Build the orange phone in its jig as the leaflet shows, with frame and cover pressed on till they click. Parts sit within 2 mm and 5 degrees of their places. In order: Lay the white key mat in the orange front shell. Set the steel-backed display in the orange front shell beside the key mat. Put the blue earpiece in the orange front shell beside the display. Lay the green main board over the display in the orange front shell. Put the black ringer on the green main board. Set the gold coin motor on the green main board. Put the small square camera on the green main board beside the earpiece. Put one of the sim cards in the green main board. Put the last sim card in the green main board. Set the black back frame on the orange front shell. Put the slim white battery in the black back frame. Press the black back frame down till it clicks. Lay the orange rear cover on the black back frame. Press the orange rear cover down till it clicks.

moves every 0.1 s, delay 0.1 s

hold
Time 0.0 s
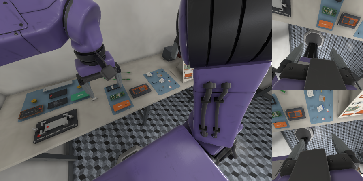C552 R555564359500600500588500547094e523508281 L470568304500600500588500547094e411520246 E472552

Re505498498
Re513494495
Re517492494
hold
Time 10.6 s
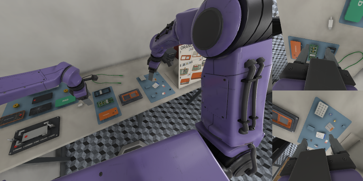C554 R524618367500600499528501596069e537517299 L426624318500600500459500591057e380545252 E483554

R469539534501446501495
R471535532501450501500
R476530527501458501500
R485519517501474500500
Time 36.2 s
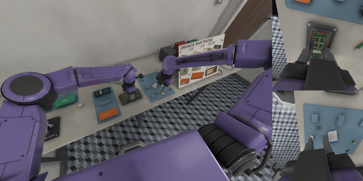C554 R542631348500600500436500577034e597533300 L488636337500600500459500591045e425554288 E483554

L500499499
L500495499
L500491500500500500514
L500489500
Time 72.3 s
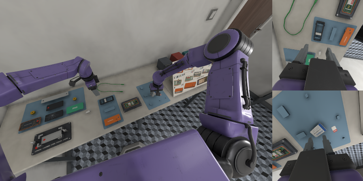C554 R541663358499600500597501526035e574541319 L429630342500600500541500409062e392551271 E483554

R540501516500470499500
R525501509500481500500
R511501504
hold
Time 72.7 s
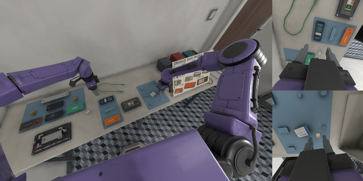C554 R552664362499600500585501552035e585546317 L429631342500600500542500409062e392551271 E483554

hold
hold
hold
hold
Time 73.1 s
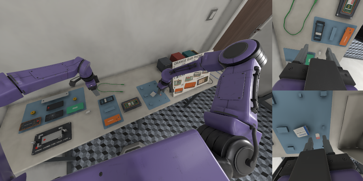C554 R552664362500600500585500552035e585546317 L429631342500600500542500409062e392551271 E483554

R500505500500500500486
R500511499
R500515499
R500515499
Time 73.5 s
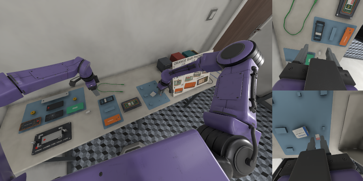C554 R552667362500600500585500552021e584548318 L429631342500600500542500409062e392551271 E483554

R500511500
R500507500500500500495
hold
R498501499500499500500
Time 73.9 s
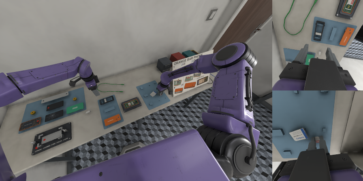C554 R552670362500600500585500552016e583550320 L429631342500600500542500409062e392551271 E483554

R492501494500492500500
R484500488500487500500
R477500482500489500500e492495501
R474500479500494500500
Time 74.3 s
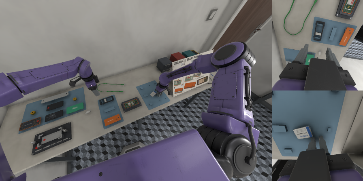C554 R547670359500600500579500562016e580549320 L429631342500600500542500409062e392551271 E483554

R474500478
R475500480500502500500
R480500485500515500500
R484500489500526500500
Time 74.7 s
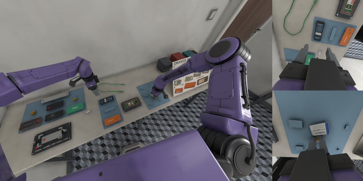C554 R538670351500600500581500558016e573545321 L429630342500600500542500409062e392551271 E483554

R482500490500523500500
R477500489e478496502
R472500488e479498502
R472500488500497500500
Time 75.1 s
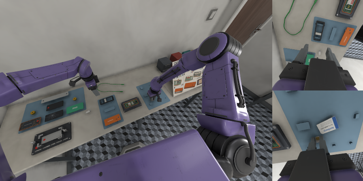C554 R530670347500600500591499541016e564542322 L429630342500600500542500409062e392551271 E483554

R476500488500482501500
R483500490500465500500
R488500490500454500500
R491500490500450500500e513509503
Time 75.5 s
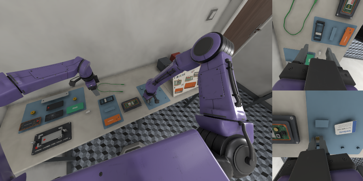C554 R522670343500600500564500576016e561543322 L429630342500600500541500409062e392551271 E483554

R493500488500450500500e516509502
R495500487500450500500
R496500486500450500500
R498500485499451500500
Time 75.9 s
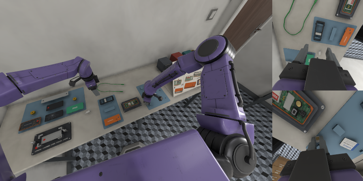C554 R520670338500600500512500599016e566546323 L429630342500600500541500409062e392551271 E483554

R500500484500454500500e514506500
R502500483500460500500
R503500486500474500500
R503500490
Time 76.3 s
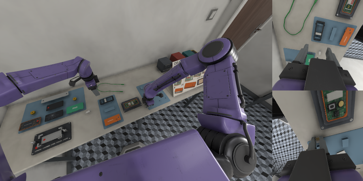C554 R520670333500600500461500592016e570548323 L429630342500600500542500409062e392551271 E483554

R502500495
hold
hold
hold
hold
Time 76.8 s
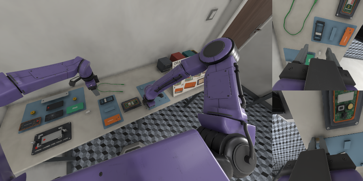C554 R521670331500600500459500591016e570547322 L429630342500600500542500409062e392551271 E483554

hold
hold
R492500496500500500505
R485499493
R485500494
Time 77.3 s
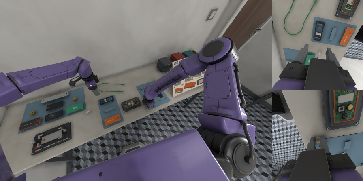C554 R518670330500600500459500591021e567547323 L429630342500600500541500409062e392551271 E483554

hold
R498501499
hold
R501500500500500501497
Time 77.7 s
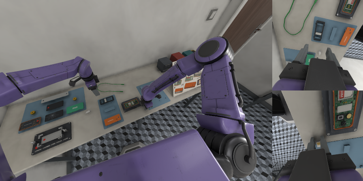C554 R517670329500600500459500591019e566547323 L429630342500600500541500409062e392551271 E483554

hold
R500500500500500500497
hold
R500500500500500500497
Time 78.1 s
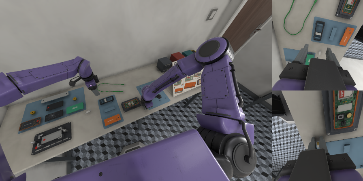C554 R517670329500600500459500591015e566547323 L429630342500600500542500409062e392551271 E483554

hold
hold
R500500500500500500496
R500500500500500500509
